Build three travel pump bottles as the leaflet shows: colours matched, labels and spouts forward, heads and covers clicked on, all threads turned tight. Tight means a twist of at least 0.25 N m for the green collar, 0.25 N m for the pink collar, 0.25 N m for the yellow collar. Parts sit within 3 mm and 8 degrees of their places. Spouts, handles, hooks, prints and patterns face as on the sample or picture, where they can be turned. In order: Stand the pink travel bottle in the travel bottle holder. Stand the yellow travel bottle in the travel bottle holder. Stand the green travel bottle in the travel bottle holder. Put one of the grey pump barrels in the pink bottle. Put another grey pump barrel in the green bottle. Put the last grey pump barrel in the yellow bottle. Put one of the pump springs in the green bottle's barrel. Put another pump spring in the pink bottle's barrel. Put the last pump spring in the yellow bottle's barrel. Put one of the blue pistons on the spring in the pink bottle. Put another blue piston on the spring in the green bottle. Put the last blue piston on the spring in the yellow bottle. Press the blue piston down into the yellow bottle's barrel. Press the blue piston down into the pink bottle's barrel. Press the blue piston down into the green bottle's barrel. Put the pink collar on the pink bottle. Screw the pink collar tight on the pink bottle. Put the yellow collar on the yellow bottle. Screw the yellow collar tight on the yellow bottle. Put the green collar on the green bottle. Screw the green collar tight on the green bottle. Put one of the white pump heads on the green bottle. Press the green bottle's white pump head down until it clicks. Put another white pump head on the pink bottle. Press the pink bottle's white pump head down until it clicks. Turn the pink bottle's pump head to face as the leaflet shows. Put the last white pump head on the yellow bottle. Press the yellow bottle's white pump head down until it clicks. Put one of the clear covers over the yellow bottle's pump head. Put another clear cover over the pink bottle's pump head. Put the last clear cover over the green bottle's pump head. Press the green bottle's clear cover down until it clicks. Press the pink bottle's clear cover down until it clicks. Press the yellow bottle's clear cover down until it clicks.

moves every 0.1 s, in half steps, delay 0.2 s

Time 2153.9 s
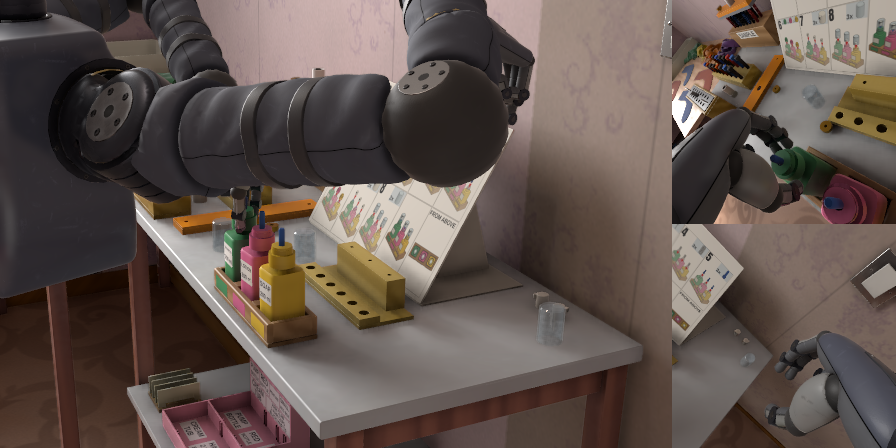C520 R540566523500600500578500562037t515521625i524573625m506573625r490540566l479539560e520543430 L467616584500600500489500401038t515480625i524427625m506427625r490460566l478461560e428538622

hold
hold
L498500500500502500500
hold
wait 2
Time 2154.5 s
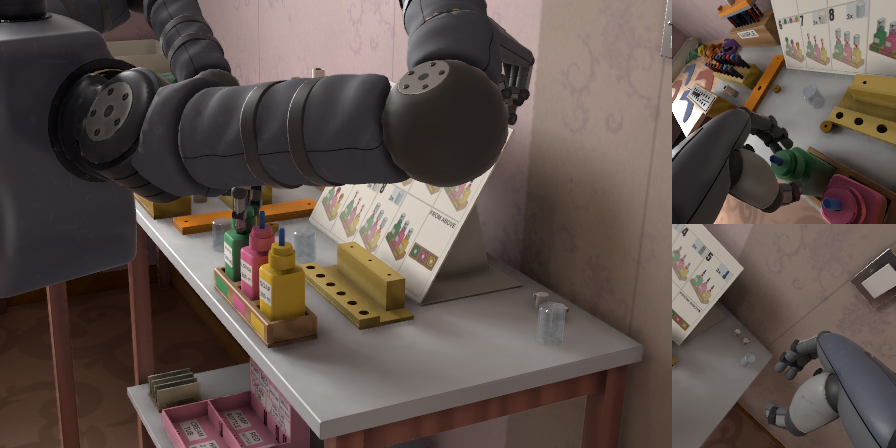C520 R540566523500600500578500562037t515521625i524573625m506573625r490540566l479539560e520543430 L467616584500600500489500401038t515480625i524427625m506427625r490460566l478461560e428538622

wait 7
L498500500500500498500
hold
hold
hold
hold
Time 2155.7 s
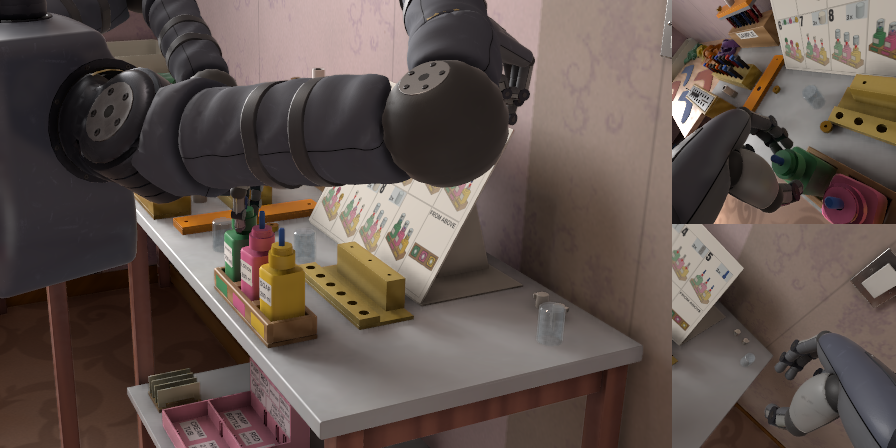C520 R540566523500600500578500562037t515521625i524573625m506573625r490540566l479539560e520543430 L467616584500600500488500401038t515480625i524427625m506427625r490460566l478461560e427538623

hold
hold
L502500500
hold
L500500500
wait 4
Le501492496
L498500500500500502500
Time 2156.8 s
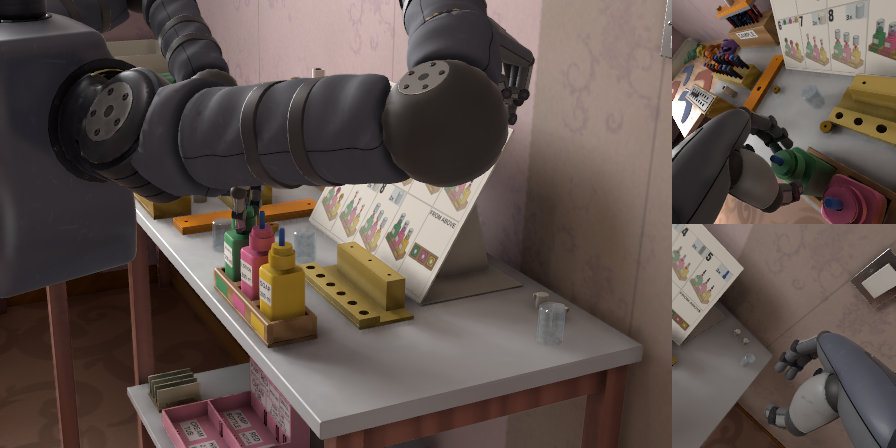C520 R540566523500600500578500562037t515521625i524573625m506573625r490540566l479539560e520543430 L467616584500600500488500401038t515480625i524427625m506427625r490460566l478461560e427538622

hold
hold
hold
hold
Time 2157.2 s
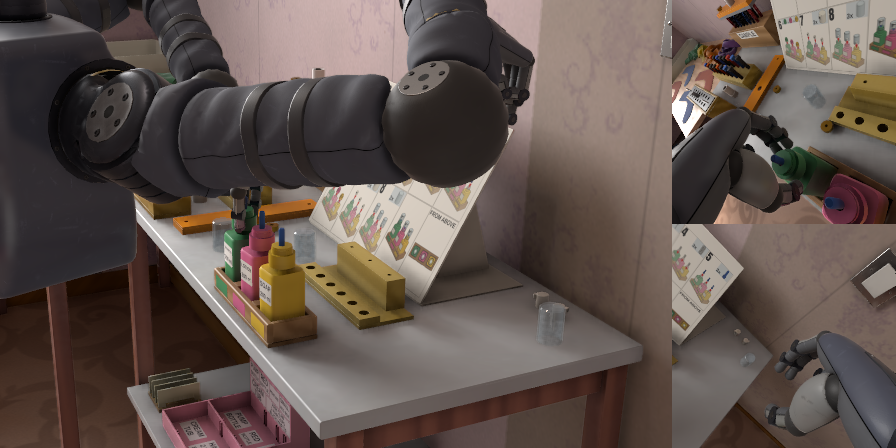C520 R540566523500600500578500562037t515521625i524573625m506573625r490540566l479539560e520543430 L467616584500600500488500401038t515480625i524427625m506427625r490460566l478461560e428537622

hold
L501498498
L502498500500500498500
hold
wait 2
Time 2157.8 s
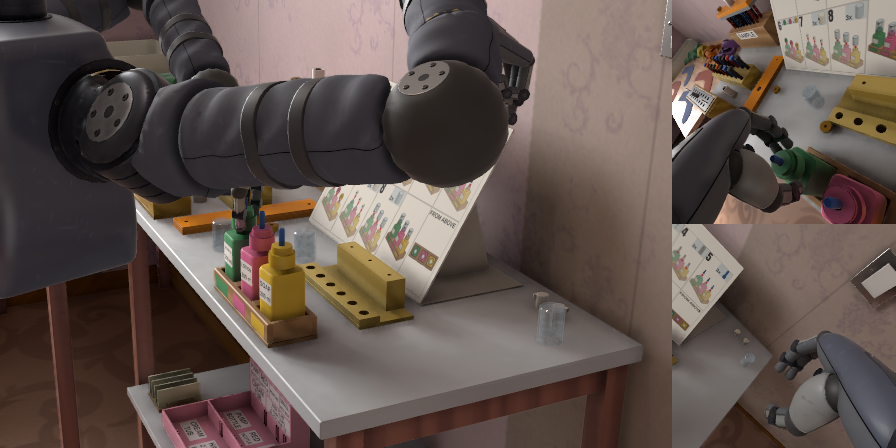C520 R540566523500600500578500562037t515521625i524573625m506573625r490540566l479539560e520543430 L467616584500600500488500401038t515480625i524427625m506427625r490460566l478461560e428537622

hold
hold
L500500498
L498502499
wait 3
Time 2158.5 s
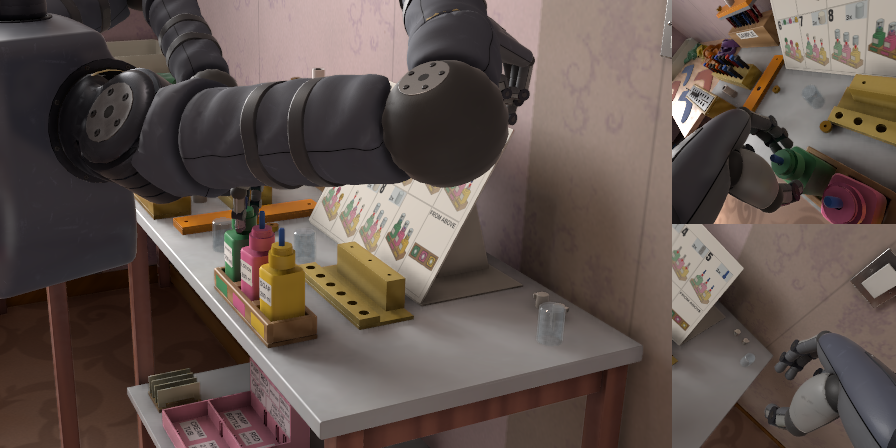C520 R540566523500600500578500562037t515521625i524573625m506573625r490540566l479539560e520543430 L467616584500600500488500401038t515480625i524427625m506427625r490460566l478461560e428537622

hold
hold
L500498502502500501500
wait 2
L500500500
hold
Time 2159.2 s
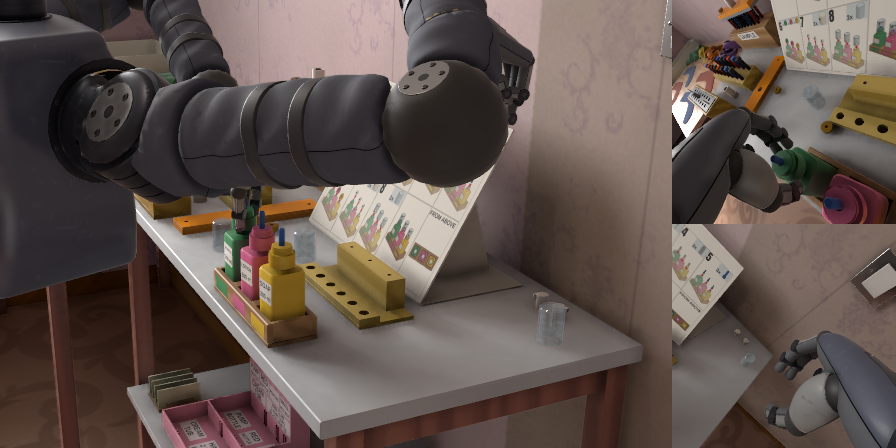C520 R540566523500600500578500562037t515521625i524573625m506573625r490540566l479539560e520543430 L467616584500600501488501401038t515480625i524427625m506427625r490460566l478461560e428537622

hold
hold
hold
L500500500498500499500
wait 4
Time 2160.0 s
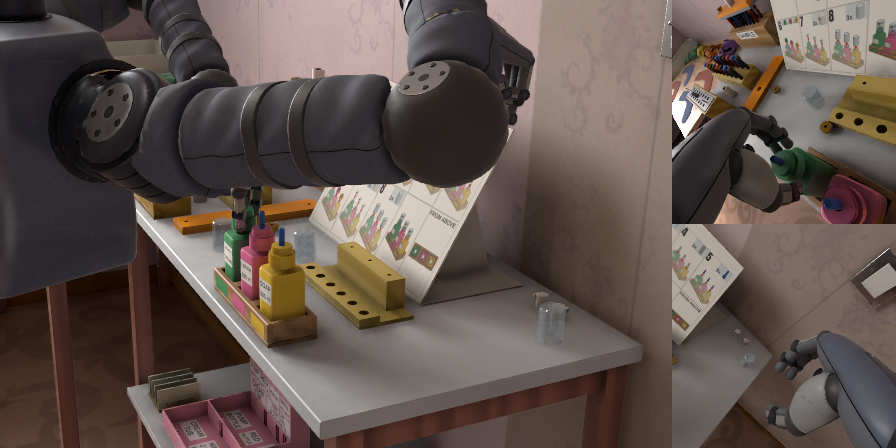C520 R540566523500600500578500562037t515521625i524573625m506573625r490540566l479539560e520543430 L467616584500600500489500401038t515480625i524427625m506427625r490460566l478461560e427537622

hold
hold
L500500498
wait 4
L498500500
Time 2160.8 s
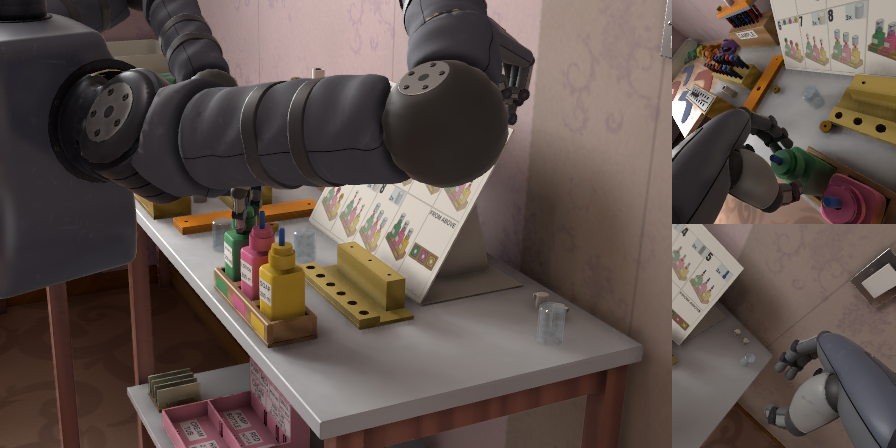C520 R540566523500600500578500562037t515521625i524573625m506573625r490540566l479539560e520543430 L467616584500600500488500401038t515480625i524427625m506427625r490460566l478461560e428537622

L498500500500500502500
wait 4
L500500502
L500500502500500498500
hold
hold
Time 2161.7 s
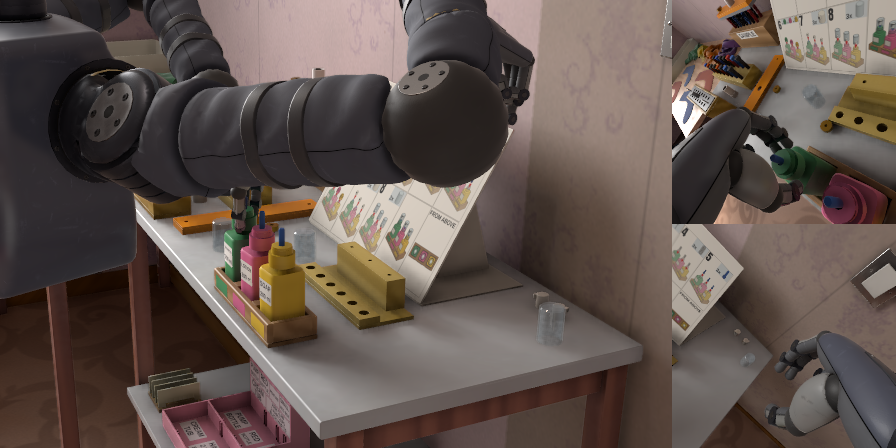C520 R540566523500600500578500562037t515521625i524573625m506573625r490540566l479539560e520543430 L467616584499600500488500401038t515480625i524427625m506427625r490460566l478461560e428537622

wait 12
L500500498
L498500499500500502500
hold
L500498500
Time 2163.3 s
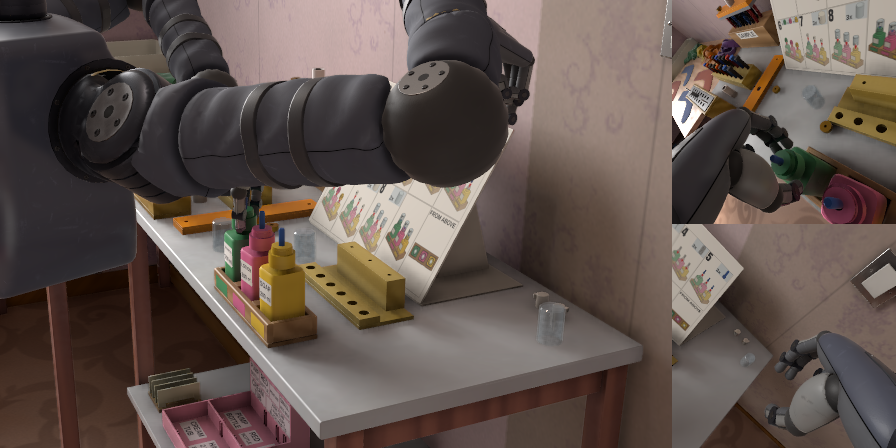C520 R540566523500600500578500562037t515521625i524573625m506573625r490540566l479539560e520543430 L467616584500600500488500401038t515480625i524427625m506427625r490460566l478461560e428537622

hold
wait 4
L500502500500500498500
hold
hold
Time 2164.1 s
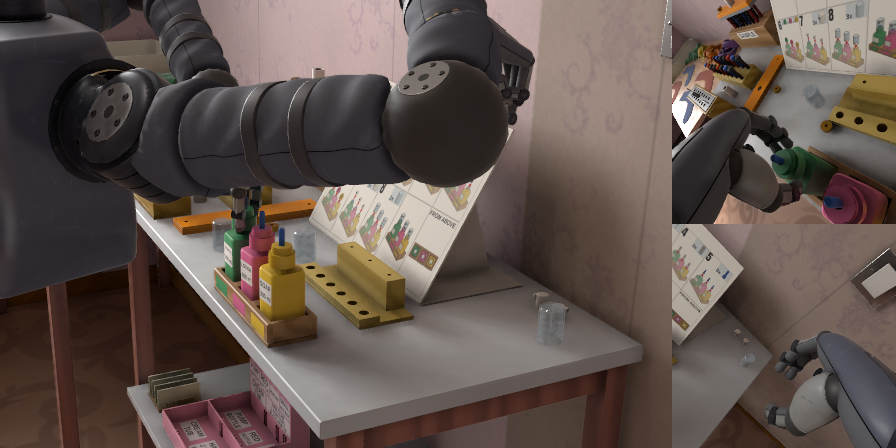C520 R540566523500600500578500562037t515521625i524573625m506573625r490540566l479539560e520543430 L467616584499600500488500401038t515480625i524427625m506427625r490460566l478461560e428537622

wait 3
L500498502
hold
L500500502502500500500
L500500500
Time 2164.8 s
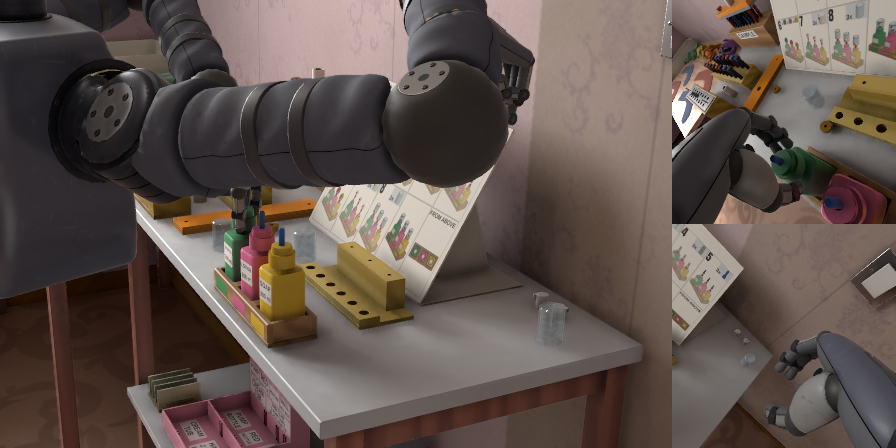C520 R540566523500600500578500562037t515521625i524573625m506573625r490540566l479539560e520543430 L467616584500600500488500401038t515480625i524427625m506427625r490460566l478461560e428537622

hold
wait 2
L498500500
L498500500498500500500
hold
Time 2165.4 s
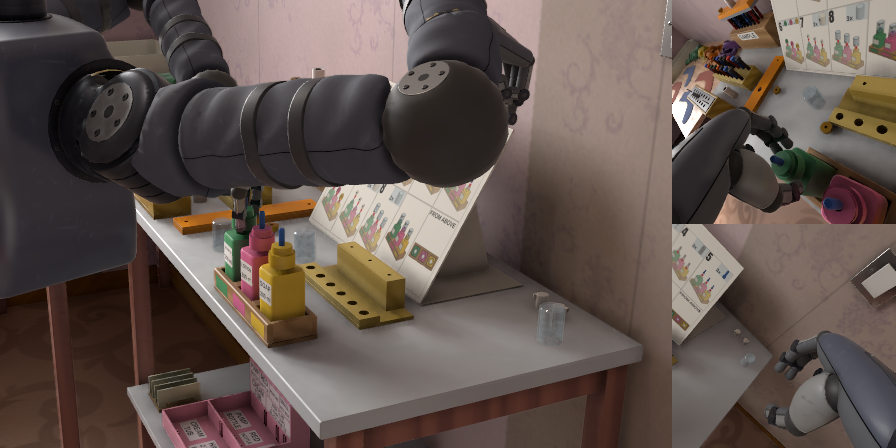C520 R540566523500600500578500562037t515521625i524573625m506573625r490540566l479539560e520543430 L467616584500600501488501401038t515480625i524427625m506427625r490460566l478461560e428537622

L500500498
hold
hold
hold
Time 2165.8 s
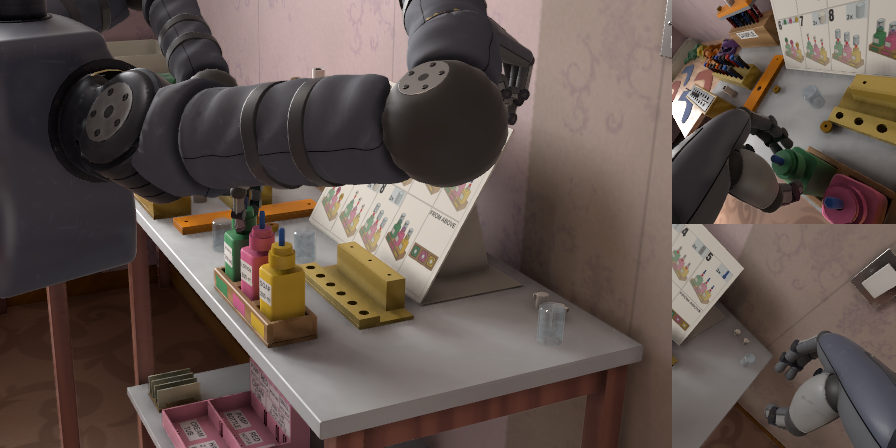C520 R540566523500600500578500562037t515521625i524573625m506573625r490540566l479539560e520543430 L467616584500600500488500401038t515480625i524427625m506427625r490460566l478461560e427537622

hold
L498500500500500502500
L500500500
hold
L500500502
hold
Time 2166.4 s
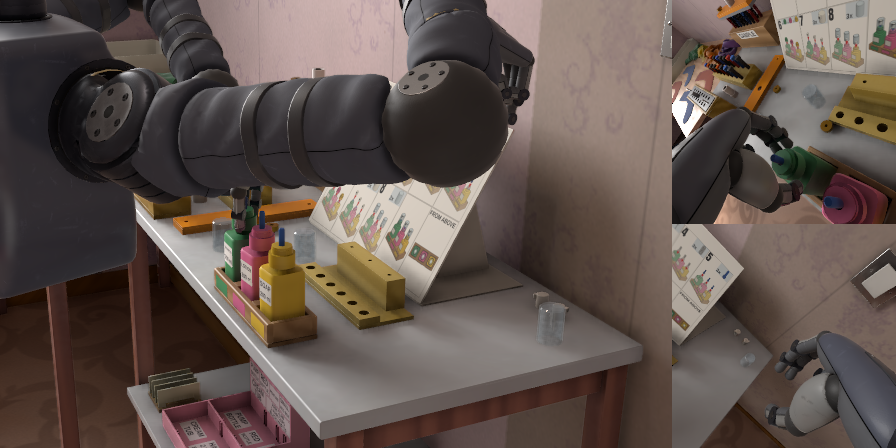C520 R540566523500600500578500562037t515521625i524573625m506573625r490540566l479539560e520543430 L467616584499600500488500401038t515480625i524427625m506427625r490460566l478461560e428537622

hold
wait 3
L500500498
L500500498500500498500
hold
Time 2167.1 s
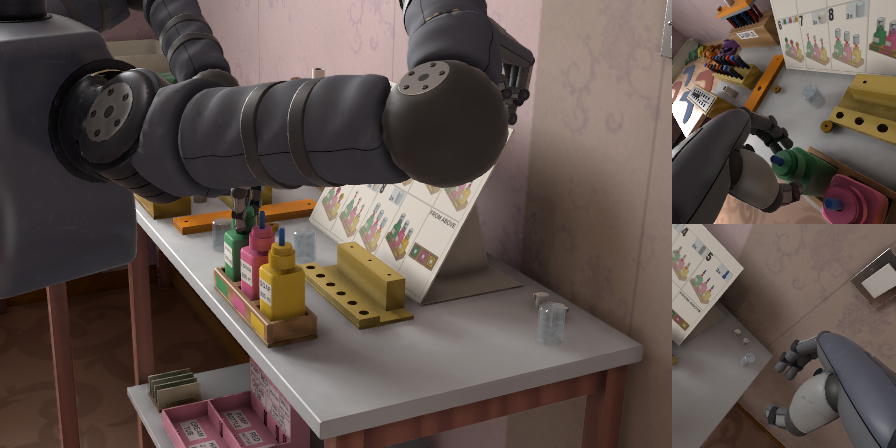C520 R540566523500600500578500562037t515521625i524573625m506573625r490540566l479539560e520543430 L467616584499600500488500401038t515480625i524427625m506427625r490460566l478461560e428537622

hold
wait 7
L499500502
hold
hold
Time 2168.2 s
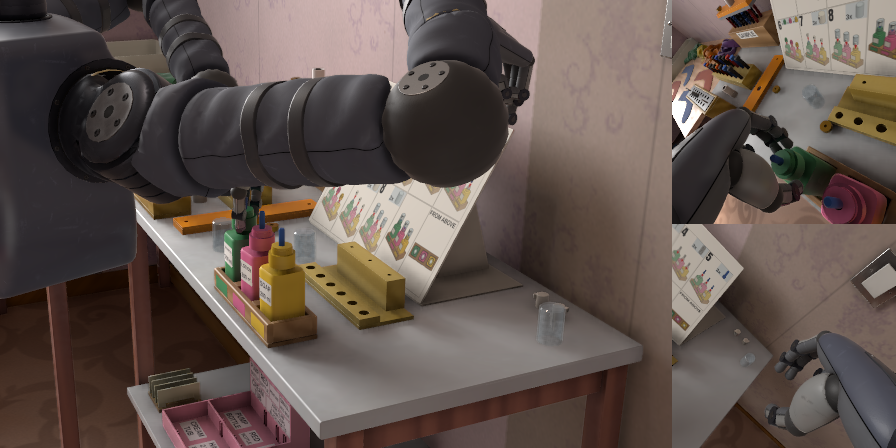C520 R540566523500600500578500562037t515521625i524573625m506573625r490540566l479539560e520543430 L467616584500600500488500401038t515480625i524427625m506427625r490460566l478461560e428537622

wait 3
L500498500
L501498498
hold
L500500500
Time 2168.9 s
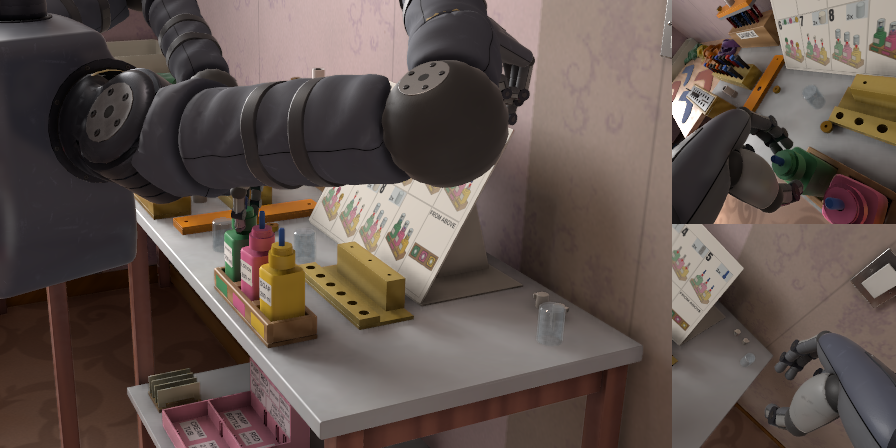C520 R540566523500600500578500562037t515521625i524573625m506573625r490540566l479539560e520543430 L467616584500600500488500401038t515480625i524427625m506427625r490460566l478461560e427537622

hold
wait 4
L498502500
hold
hold
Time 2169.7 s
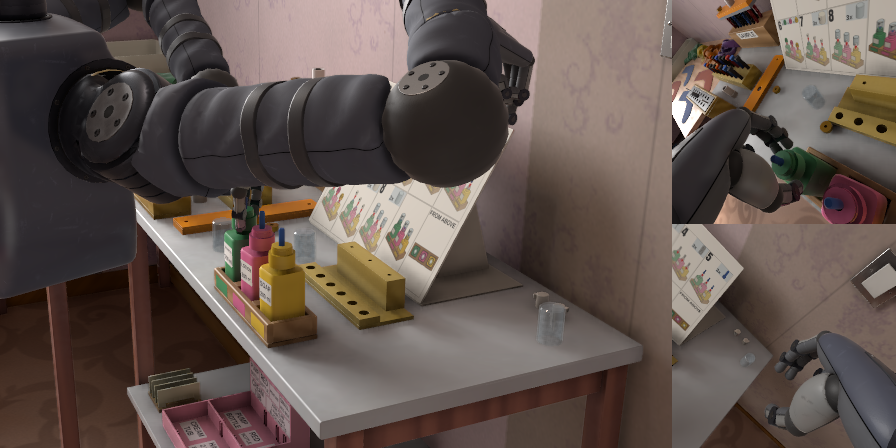C520 R540566523500600500578500562037t515521625i524573625m506573625r490540566l479539560e520543430 L467616584500600500488500401038t515480625i524427625m506427625r490460566l478461560e427537622

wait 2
L500498500502500501500
hold
L501498498
hold
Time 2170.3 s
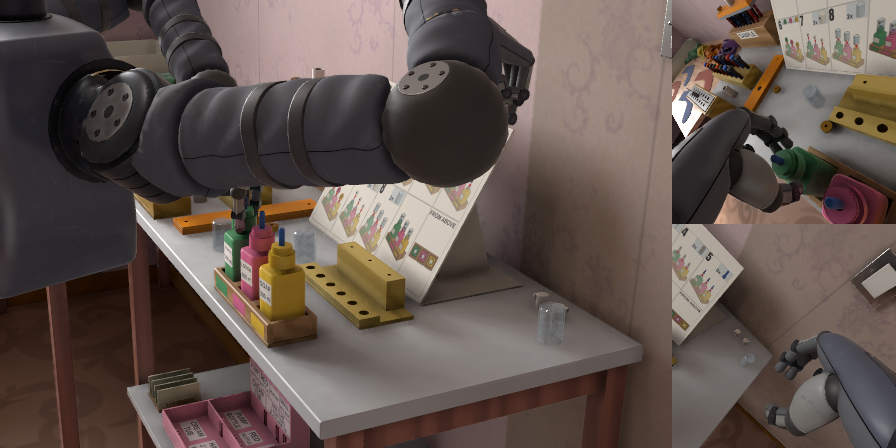C520 R540566523500600500578500562037t515521625i524573625m506573625r490540566l479539560e520543430 L467616584500600500488500401038t515480625i524427625m506427625r490460566l478461560e428537622

L500500500
hold
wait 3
L500500500498500499500
L498500500
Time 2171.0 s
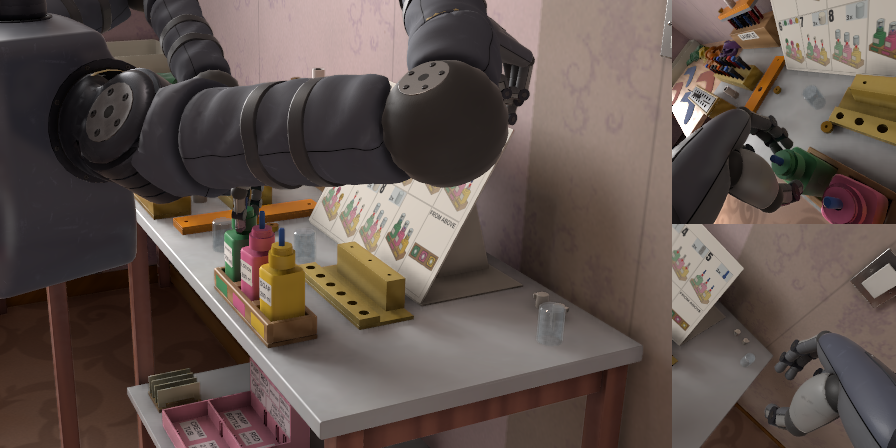C520 R540566523500600500578500562037t515521625i524573625m506573625r490540566l479539560e520543430 L467616584499600501488501401038t515480625i524427625m506427625r490460566l478461560e428537622

hold
hold
hold
hold
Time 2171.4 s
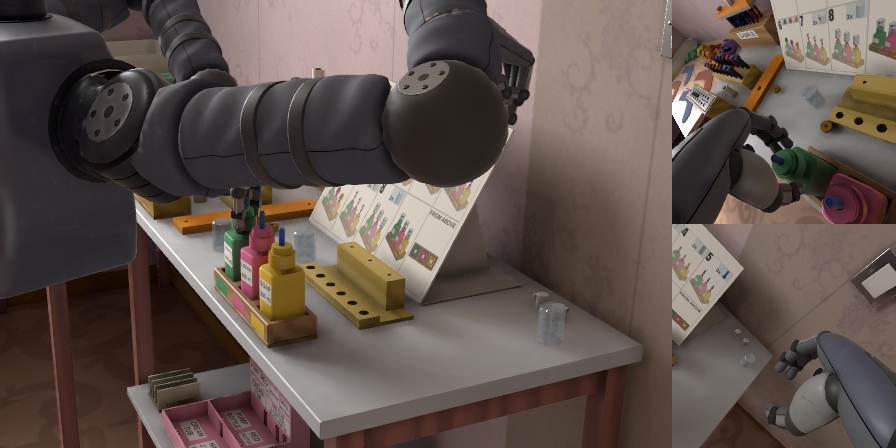C520 R540566523500600500578500562037t515521625i524573625m506573625r490540566l479539560e520543430 L467616584500600500488500401038t515480625i524427625m506427625r490460566l478461560e427537622

hold
L500502500
hold
L502500500
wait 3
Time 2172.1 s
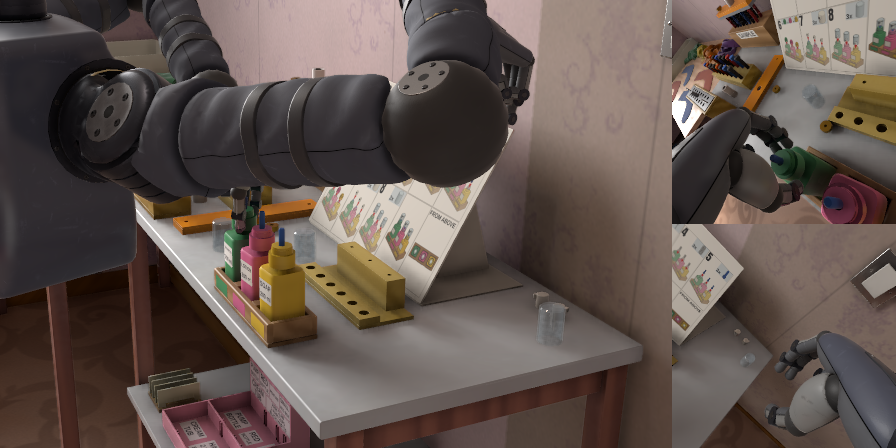C520 R540566523500600500578500562037t515521625i524573625m506573625r490540566l479539560e520543430 L467616584500600500488500401038t515480625i524427625m506427625r490460566l478461560e428538622

hold
hold
L498500500
hold
L499500502
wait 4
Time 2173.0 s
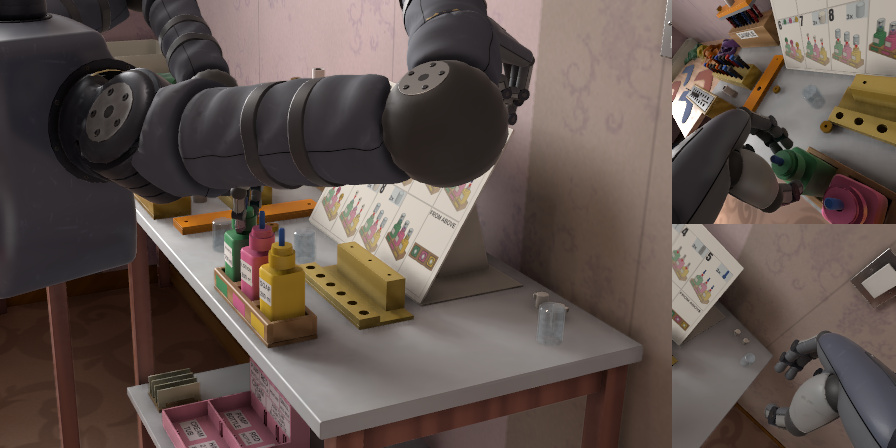C520 R540566523500600500578500562037t515521625i524573625m506573625r490540566l479539560e520543430 L467616584500600500488500401038t515480625i524427625m506427625r490460566l478461560e427538622

hold
L500498498
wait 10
L500500500502500500500
hold
hold
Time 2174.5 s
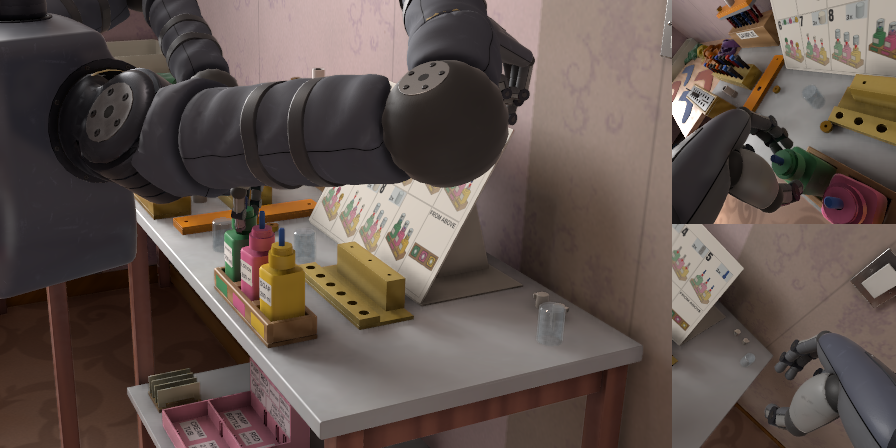C520 R540566523500600500578500562037t515521625i524573625m506573625r490540566l479539560e520543430 L467616584500600500488500401038t515480625i524427625m506427625r490460566l478461560e428537622

hold
hold
L500502500
hold
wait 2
